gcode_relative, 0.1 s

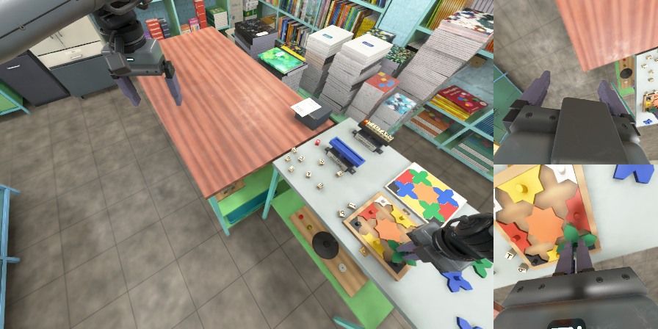R 283 -449 861, 0 0 -100, -92 -40 0, 11. L 604 214 1129, 0 0 -100, 0 -100 0, 94. Base. Camera 229 -1 1418, 53 -1 -85, -2 -100 0

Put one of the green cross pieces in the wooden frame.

T1 G91 G1 X2.2 Y0.7 Z-5.3 A0.0 B0.0 C-0.4 S0.5
